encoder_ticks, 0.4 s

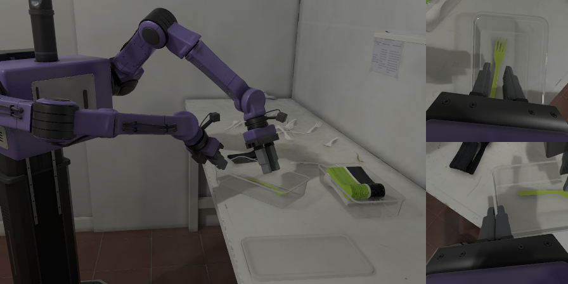R joints 90 -9 77 70 83 39 -19, 475 287 905, 15 68 -71, 99 -7 14, 5. L joints 133 -11 -26 94 -118 41 -87, 623 330 917, 46 -10 -88, -21 -98 0, 26. Torso joints 712. Camera 1124 -630 1362, -57 76 -32, 80 60 2
3072,1944,2929,2847,2987,2493,1832,5,3556,1926,1750,3120,705,2516,1060,26,712

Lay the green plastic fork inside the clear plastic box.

3073,1943,2930,2844,2989,2495,1829,35,3627,1922,1682,3115,593,2631,1083,40,712
